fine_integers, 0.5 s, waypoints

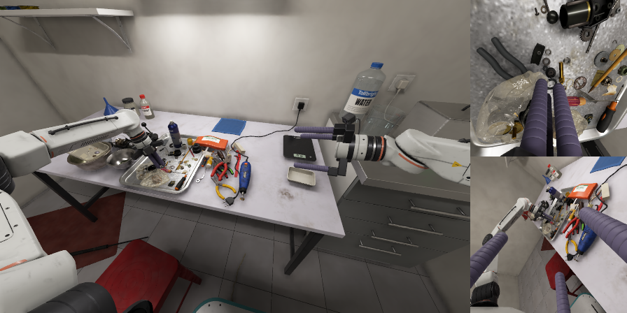R 562 -86 1027, 25 94 -25, 95 -29 -13, 116. L 604 515 768, 4 -25 -97, 38 -89 24, 12. Camera 136 20 1312, 74 17 -65, 23 -97 0
56225,-8605,102668,-16582,-11042,-11611,11600,60381,51533,76775,28330,5650,-148,1191

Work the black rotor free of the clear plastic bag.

56238,-8560,102649,-16575,-11036,-11614,11600,59823,51361,76635,28753,3584,-401,2791
